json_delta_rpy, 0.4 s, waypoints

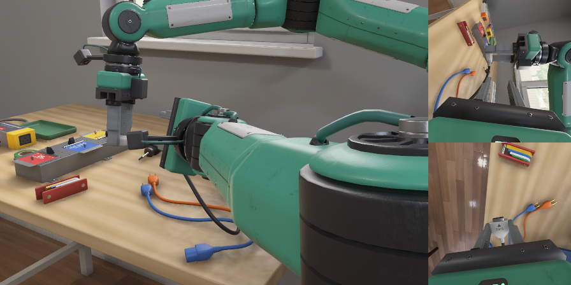R 705 -397 161, 9 14 -99, -27 -95 -16, 39. L 618 -339 191, 40 -91 -14, -24 -25 94, 38. Camera 572 367 392, -6 -95 -30, -100 6 0

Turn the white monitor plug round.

{"right": {"position": {"x": -24.3, "y": 4.3, "z": 20.1}, "rotation": {"roll": 2.9, "pitch": 0.0, "yaw": 4.0}, "grip": 0.26}, "left": {"position": {"x": 15.8, "y": -16.7, "z": -4.3}, "rotation": {"roll": -3.0, "pitch": 11.0, "yaw": 13.5}}}
